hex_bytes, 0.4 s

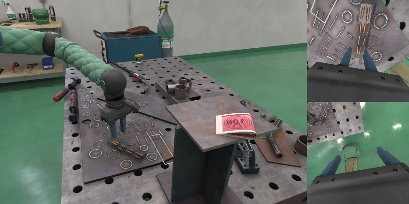R -227 68 276, 0 100 0, 33 0 -94, 110. L -134 487 653, 0 100 0, -66 0 -75, 35. Camera 564, 0 48 88, 100 0 0

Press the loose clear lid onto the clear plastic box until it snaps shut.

8108008088008007FF000B6F54A7F07F17F2B29736
